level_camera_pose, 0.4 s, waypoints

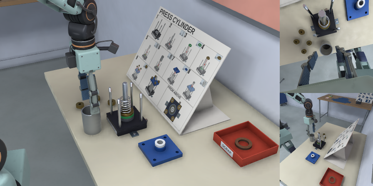R -157 564 848, 0 100 0, 43 0 -90, 76. Base. Camera 1474, -1 54 84, 100 1 0
R461641462500600500543500410076 B500500500

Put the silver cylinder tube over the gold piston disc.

R460650462500600500543500410076
